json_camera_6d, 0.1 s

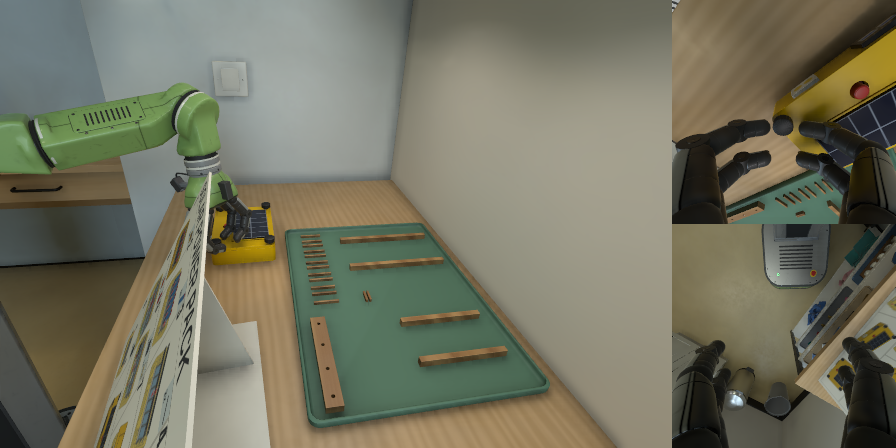R -457 111 124, -5 87 49, 68 -33 65, 126, tips 18 -74 147, 18 74 147, -18 74 147, -18 -74 147. L -218 43 703, 9 90 42, 46 -41 79, 27, tips 18 22 131, 18 -22 131, -18 -21 130, -18 21 130. Base. Camera 1237, 5 -87 -49
{"right": {"position": [-0.457, 0.111, 0.124], "rotation": [-0.731, -0.363, 0.577, 0.680, -0.329, 0.655], "gripper": 0.126, "thumb": [0.018, -0.074, 0.147], "index": [0.018, 0.074, 0.147], "middle": [-0.018, 0.074, 0.147], "ring": [-0.018, -0.074, 0.147]}, "left": {"position": [-0.218, 0.043, 0.703], "rotation": [-0.882, -0.120, 0.456, 0.462, -0.411, 0.786], "gripper": 0.027, "thumb": [0.018, 0.022, 0.131], "index": [0.018, -0.022, 0.131], "middle": [-0.018, -0.021, 0.130], "ring": [-0.018, 0.021, 0.130]}, "base": [0.000, 0.000, 0.000]}

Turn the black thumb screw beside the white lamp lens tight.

{"right": {"position": [-0.457, 0.111, 0.124], "rotation": [-0.731, -0.364, 0.577, 0.680, -0.328, 0.656], "gripper": 0.126, "thumb": [0.018, -0.074, 0.147], "index": [0.018, 0.074, 0.147], "middle": [-0.018, 0.074, 0.147], "ring": [-0.018, -0.074, 0.147]}, "left": {"position": [-0.216, 0.039, 0.711], "rotation": [-0.994, 0.103, 0.044, -0.012, -0.485, 0.875], "gripper": 0.027, "thumb": [0.018, 0.022, 0.131], "index": [0.018, -0.022, 0.131], "middle": [-0.018, -0.021, 0.130], "ring": [-0.018, 0.021, 0.130]}, "base": [0.000, 0.000, 0.000]}
